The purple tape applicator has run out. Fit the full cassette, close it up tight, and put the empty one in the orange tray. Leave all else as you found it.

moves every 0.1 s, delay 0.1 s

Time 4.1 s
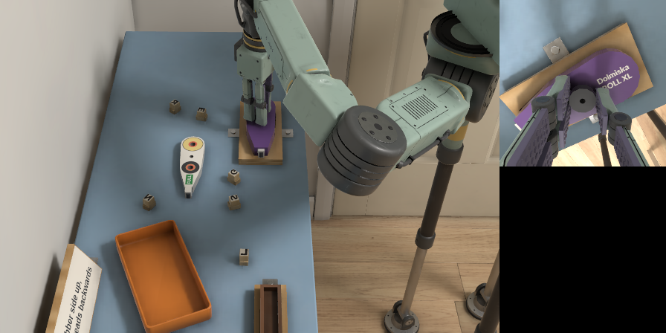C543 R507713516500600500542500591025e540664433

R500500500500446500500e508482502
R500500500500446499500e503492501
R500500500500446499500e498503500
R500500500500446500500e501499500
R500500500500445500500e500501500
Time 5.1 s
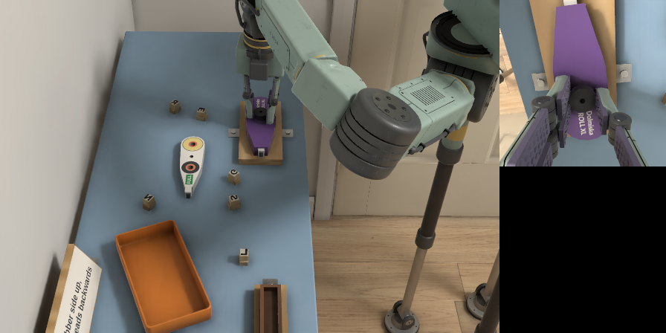C543 R507713516500600500400500501025e543656433

R500500500500447500500e500501500
R500501500500446500500e501499499
R500500500500447500500e501498500
R500500500500446500500e499504499
R500501500500446500500e501499500
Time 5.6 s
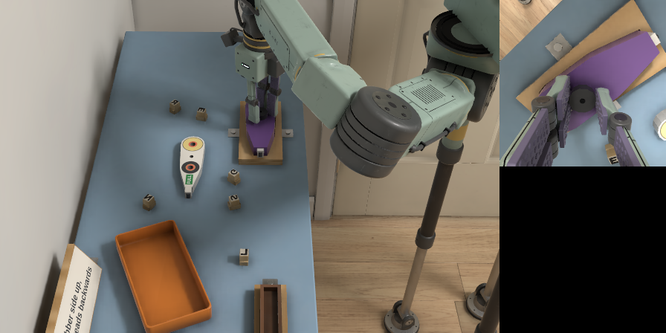C543 R507713516500600500444500417025e543656434

R500501500500446500500e500500500
R500501500500446500500e501500499
R500501500500445500500e499504499
R500500499500446500500e502498500
R500500500500446500500e501500499
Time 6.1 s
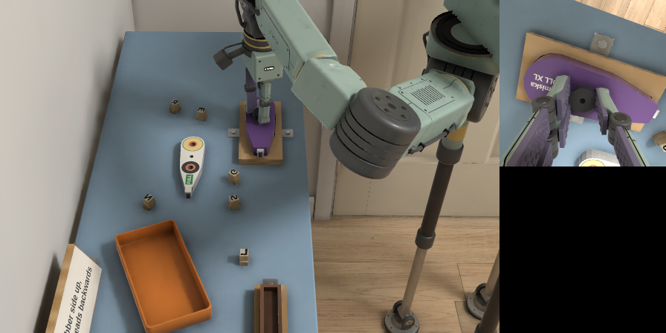C543 R507713516500600500539500408025e543656433

R500500500500446500500e499503499
R500500500500447500500e500500500
R500500500500446500500
R500500500500446500500e510478504
R500501500500460500500
